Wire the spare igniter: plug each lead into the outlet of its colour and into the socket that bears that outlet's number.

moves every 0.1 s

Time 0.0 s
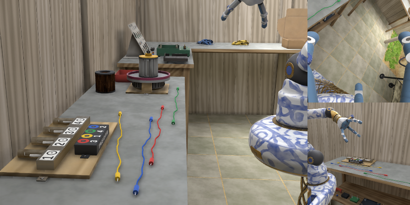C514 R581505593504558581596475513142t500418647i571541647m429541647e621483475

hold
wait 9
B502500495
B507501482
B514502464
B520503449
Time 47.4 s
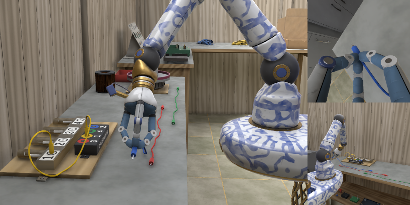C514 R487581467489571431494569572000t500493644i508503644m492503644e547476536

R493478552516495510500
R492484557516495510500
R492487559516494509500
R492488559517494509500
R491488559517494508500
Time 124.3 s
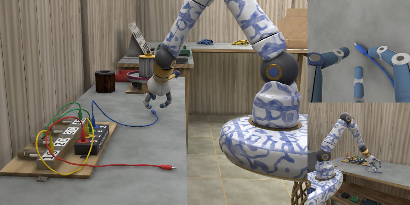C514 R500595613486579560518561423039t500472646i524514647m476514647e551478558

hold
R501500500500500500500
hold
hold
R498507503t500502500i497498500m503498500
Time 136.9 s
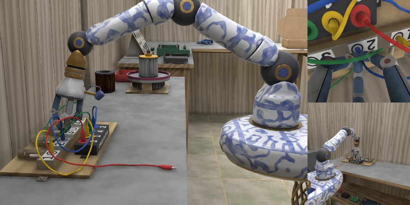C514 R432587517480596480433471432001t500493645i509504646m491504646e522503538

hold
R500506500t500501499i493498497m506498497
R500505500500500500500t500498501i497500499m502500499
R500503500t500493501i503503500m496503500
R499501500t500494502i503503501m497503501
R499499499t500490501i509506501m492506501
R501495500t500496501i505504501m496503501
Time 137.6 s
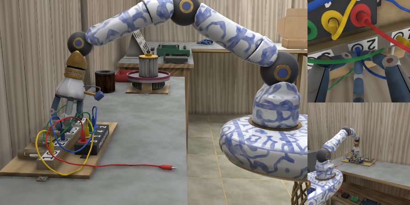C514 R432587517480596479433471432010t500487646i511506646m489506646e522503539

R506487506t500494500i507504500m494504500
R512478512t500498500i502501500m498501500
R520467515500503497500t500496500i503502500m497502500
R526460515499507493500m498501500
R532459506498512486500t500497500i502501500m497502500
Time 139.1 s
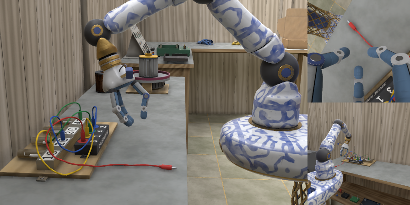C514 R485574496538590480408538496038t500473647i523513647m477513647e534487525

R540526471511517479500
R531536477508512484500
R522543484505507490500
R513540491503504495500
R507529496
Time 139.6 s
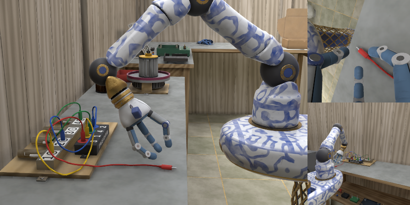C514 R503593484559579482425562523040t500472647i524514647m476514647e527496518

R502515499
hold
hold
R500500500
R500501501t500503500i497498500m502499500
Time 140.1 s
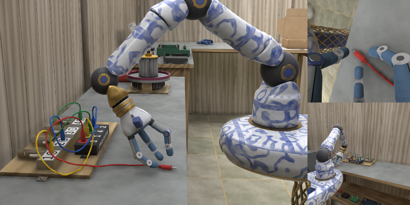C514 R503597484559579482425562523040t500472647i524514647m476514647e526497518

R500503503499499500500t500502499i497498499m503498499
R500506506499498500500t500505498i493496497m507496497
R500508508500498500500t500504500i496498500m503498500
R500508507500498500500t500502500i497499500m502499500
R500509504t500499501i501501501m498501501
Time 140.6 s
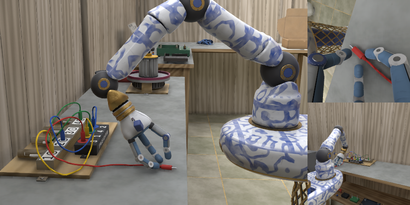C514 R503600487559579483424562521029t500477646i519511646m481511646e525499519

R500509502t500503501i498499501m502499501
R500508501t500502499i497498499m502499499
R500507500t500501500i499499500m500500501
Rt500501500i499501500m501501500
R501504499t500504499i496500499m504500499
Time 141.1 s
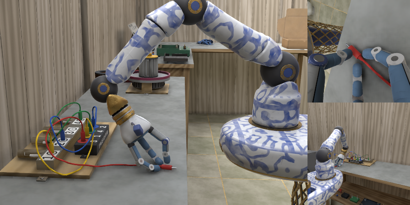C514 R503603487559579483424562520023t500479646i517506645m482507645e523501519

Rt500508498i492499498m508499498
Ri492499498
Ri496500499
R500501500t500501500i499501501m501501501
Rt500501500i499501501m500501501
R500502500m500501501
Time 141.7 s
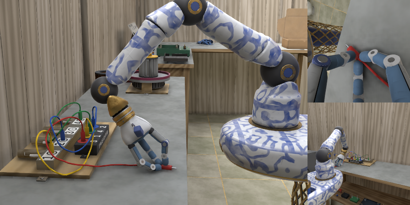C514 R503604487559579483424562520009t500485645i510504643m490505643e523501518

Rt500502499
R500503500i499501500m501501500
R500504500t500503499
R500504500499500494500
R499503500497500488500m501502501
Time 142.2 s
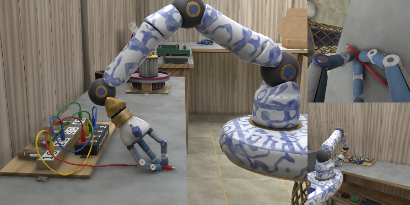C514 R503604487562577483426564520008t500485645i510503643m490504643e522503519

R498503500496500485500
R499502501496500486500i499502501
R500502500497500490500m501502501
hold
Rt500502500i497501500m502501500
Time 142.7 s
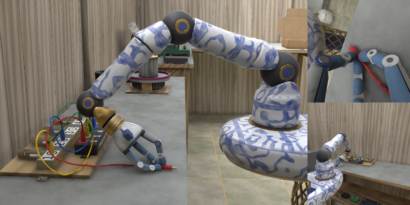C514 R502604487575562479440578516006t500487644i509503643m491503643e516515520

Rt500503499i496500499m503500499
Rt500504499i495499498m505500499
R501500500t500502499i497500499m503501499
Rt500501500i498501500m502502500
R501499500
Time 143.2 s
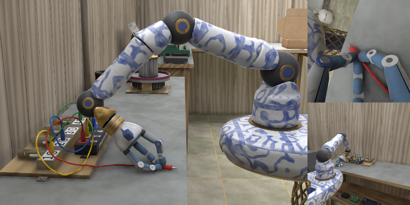C514 R502604487575562479440578516004t500489644i509503644m491503643e516515520

R500498500
R500496500t500502500i496500499m503500500
R500495500t500503499i495499498m504499498
R500493500t500501500i496499499m503499499
R500491500i497500499
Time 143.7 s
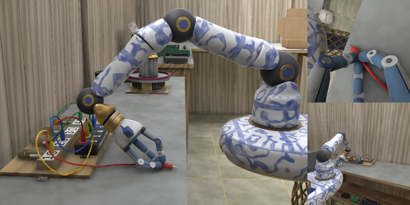C514 R502601487575562479440578516003t500491644i509504644m491504644e517513520

R500488500i498500500m502500500
R500488500
R500492500
Rt500501500i496499498m503499499
R500499500t500502500i495498498m505498498
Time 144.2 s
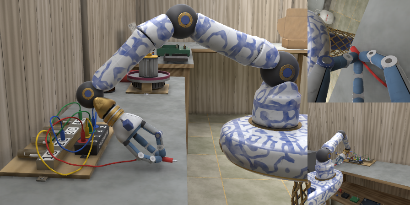C514 R502597487575562479440578516003t500491644i509504645m491504645e518511521

Rt500503499i493497497m506498497
Rm506498497
Rt500500501i497499499m503500499
R500501500
R500506500
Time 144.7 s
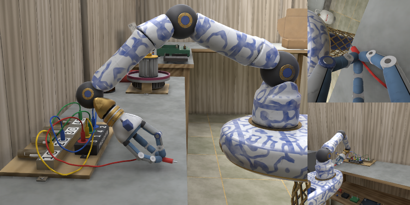C514 R502598487575562479440578516003t500491645i508504645m491504645e518511521

R500510500t500501499i496499498
R500511500m504499498
R500509500
R500506500t500498501i499500500m502500500
R500503500t500494502i503503501m498503501
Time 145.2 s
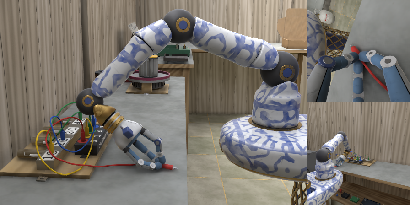C514 R502602487575562479440578516004t500491645i509504646m490504645e516514520

Rt500490502i507505501m494505501
R500499500i507506501m493505501
Ri505504501m495503501
hold
hold
R500499500t500498500i504502500m498502500
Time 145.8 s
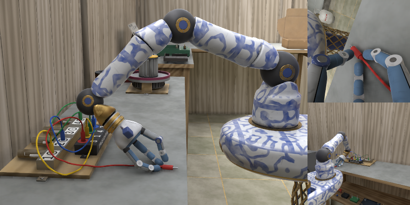C514 R502602487575562479440578516020t500481647i515509647m484509646e516514520

R501498500500500501500m497502500
R501494499501500504500t500494500i507504500m494503500
R501491499502500508500t500498500i502501500m498501500
R501490498503500510500t500495500i504502500m495502500
R501491497503500510500t500497500i502501500m498501500
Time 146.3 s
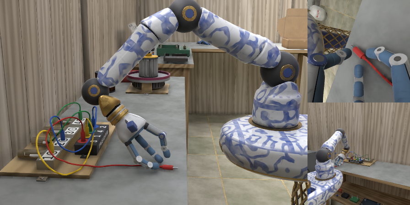C514 R503599486568571481431570518032t500476647i521512647m479512646e520506520

R501491497503500510500t500495500i504502500m496503500
R501491498503500510500m497502500
R500493499502500506500
hold
hold
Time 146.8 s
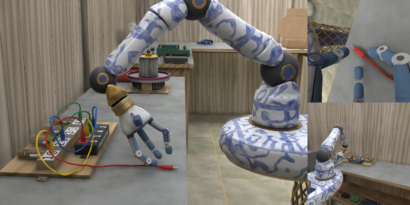C514 R502596485560579484424562521040t500472647i524514647m476514646e526498518

hold
R502504501500499501500t500503500i497499500m502499500
R502508502500497501500t500502499i498499499
R503509502500496500500t500506498i493496498m506496498
R502509502500496500500t500504500i497498500m503498500
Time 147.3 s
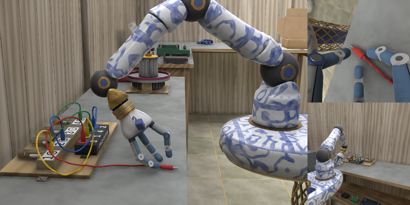C514 R503599486560579486423561517031t500476646i520512645m479512646e525499518

R502509502i497498501m503498501
R501509501t500502501i498499501m502499501
R500508500t500501500i499500500m501500500
R500507500t500505499i495497498m506497498
R500506500t500508497i491496496m510496496
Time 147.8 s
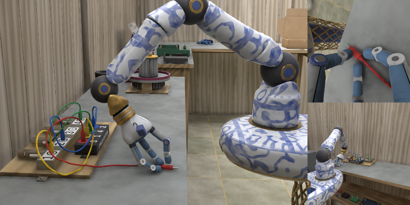C514 R503603487560579487423561517021t500481646i516507645m483507645e524501517

hold
Rt500505498i493499498m506499498
Rt500495502i506505504m494505504
Rt500494503i509506505m492506505
Ri506504505
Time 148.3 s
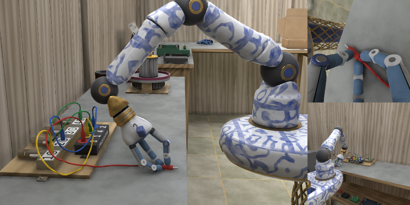C514 R503603486560579487423561517013t500482646i512505644m488505644e523501517

Rt500501500i502502502m498502502
R501502500t500507497i496499499m504499499
Rt500511496i491497496m509497496
Rm509497496
Rt500504499i496499499m504499499
Rt500502500i499500500m501500500
R500503500m502500500
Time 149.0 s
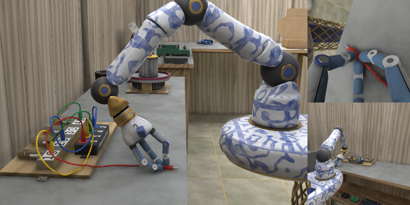C514 R504603486560579487423561517007t500486645i509504644m491504644e523501517

R500504500
R500505500
R500505500500500499500
R500505500499500494500
R500505500498500488500
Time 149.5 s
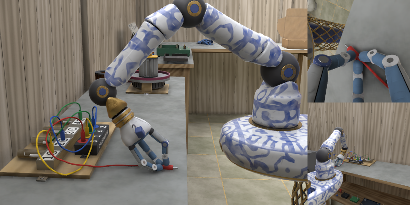C514 R503604487563576486425565516007t500485646i509503643m491503644e522504517

R499504500497500485500
R499503500497500486500
R500502500498500491500t500503499i497501500
R501502500t500503499
Rm503501500
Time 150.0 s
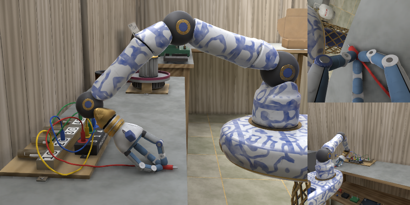C514 R503604487576563484438578513005t500487645i509502643m491502643e516515518

hold
hold
R502501500t500503499
R502500500
R501499499
R501498499i496501499
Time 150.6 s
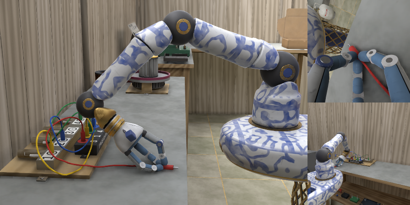C514 R503604487576563484438578513005t500488645i509503644m491503644e516515518

R501497500t500503499i496500499m504500499
R500496500t500503499i495499498m505499498
R500493500t500503499i493498497m506498497
R500491500t500504498i492497496m508497496
R500488500t500504498i491497496m509496495
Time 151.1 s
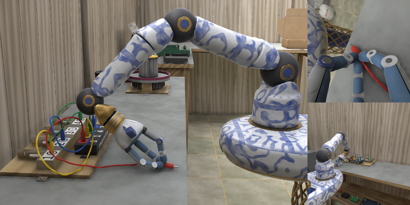C514 R503601487576563484438578513002t500491644i509503644m491503645e517513519

R500487500t500504498i491496495m510496495
R500491500
R500497500500500499500i491497495
Rt500504498
hold
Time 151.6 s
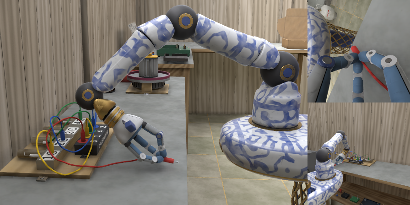C514 R503597487576562484439578513001t500492644i508503644m492503645e518511519

R500498501
R497488503499499502500
R494476505497499504500
R491462508493497510500
R488452511490496517500
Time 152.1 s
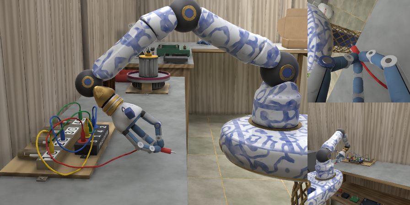C514 R501591488574565483435576510001t500492644i508503644m492503645e521504521

R482451516488494521500
R476455521487493523500
R469463527488492523500
R465468531490491524500
R462472532491490524500
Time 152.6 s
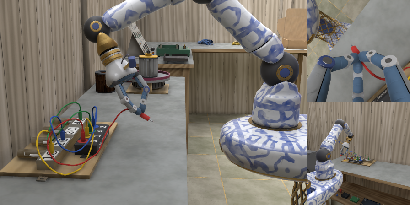C514 R486567500543586473410540485001t500492644i508503644m492503645e535486532

R462473532492490524500
R462475532494490524500
R461478533495490525500
R460489534496490526500
R458499535497490526500
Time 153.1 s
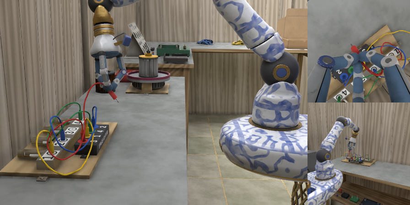C514 R465556517507594467406495465001t500492644i508503644m492503645e540482541

R458505535499489526500
R458507535501490526500
R459511534502490526500
R461517533503491526500
R468529526503493520500
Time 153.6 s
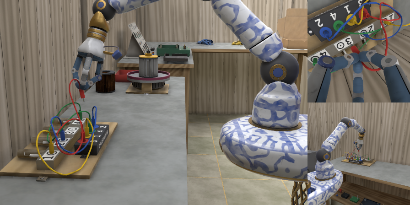C514 R442560535470589466427456448001t500492644i508503644m492503645e539485551

R478538519502495513500
R486538510501498507500
R493532505
R497525501
R499520500
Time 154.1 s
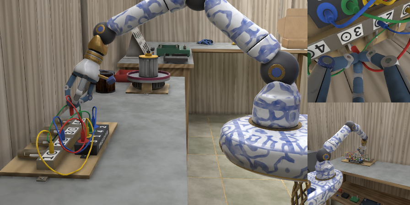C514 R434577541461586467435449444001t500492644i508503644m492503645e534493557

R500512500
hold
R501501499
hold
hold
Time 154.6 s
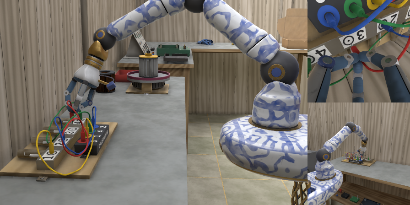C514 R434580541461586467435449444001t500492644i508503644m492503645e533494558

R501502500
R503504501
R503506501
R502505500
R501505500
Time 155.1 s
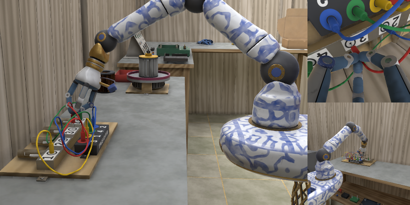C514 R435582541461586467435449444001t500492644i508503644m492503645e533494558

R499505500
R498504500
R497503500
R499502500
R500503500i491497496
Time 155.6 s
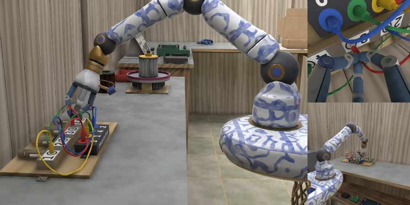C514 R434584541461586467435449444001t500492644i508503644m492503645e532495558

R501504500t500499501i496500499m504499499
R501505501
Rt500501500i495499498m505498498
Rt500502499i493498497m507497496
Rt500503499i492497497m508496496
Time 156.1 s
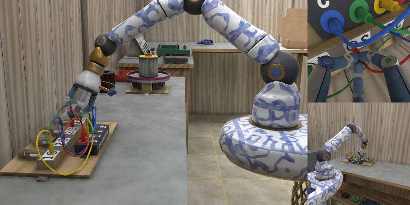C514 R435585542460586467435448444002t500492644i509504645m491504645e532495559

Rt500504498i491496496m509496495
Rt500501500i495498498m505498498
hold
R500500500i495498498
Rm506498497
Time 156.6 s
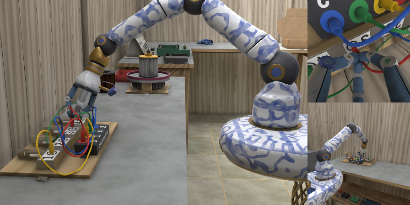C514 R435585542461586467435449444002t500492645i508503645m491504646e532495559

Rt500502499i493498497m507497497
Rt500503498i492497496m508497496
Rt500504498i491497495m509496495
Rt500505498i490496495m510496494
Rt500505498i489495495m511495494
R500501500t500501499i493498497m507497496
R499502500i494498497m506498497
Rt500501499
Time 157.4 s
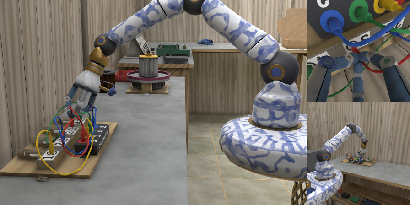C514 R434585542461586467435449444001t500492644i508503645m491503646e532496559

Ri494498497m507498497
Rt500502500
hold
hold
R499501499505500495500
R499501499509500489500
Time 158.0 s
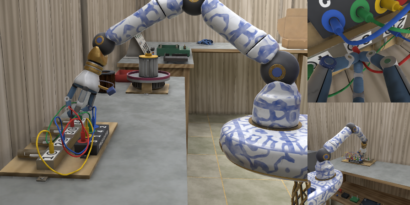C514 R434585542462587469434451443001t500493645i508504645m491504646e531496557

R498501497512500486500m507497497
R498502498512500487500
R499502499508500492500
hold
hold
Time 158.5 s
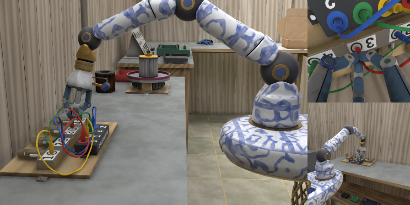C514 R434585541478596482427472438001t500493645i508503645m492504646e525500547

hold
R500500500500500500500
hold
Rt500502499
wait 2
R500503500
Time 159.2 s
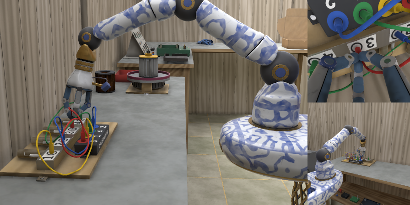C514 R434585541478596482427472438001t500493645i508503645m492504646e525500547

R500505500500500499500
R500507500
R500509500
R501510500
R501511500
